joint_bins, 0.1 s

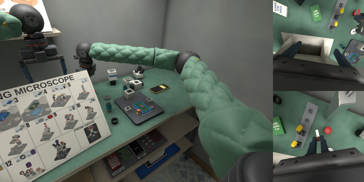R joints 93 44 -87 97 84 -82 21, 880 -204 927, 26 8 -96, 52 -85 6, 14. L joints 106 24 -88 97 -75 97 -106, 738 -37 1062, 0 0 -100, 0 -100 0, 110. Torso joints 514. Base. Camera 138 -53 1296, 70 -49 -52, -57 -82 0

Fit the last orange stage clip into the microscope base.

130 138 127 138 134 129 119 20 128 128 128 128 128 128 128 255 127 128 128 128
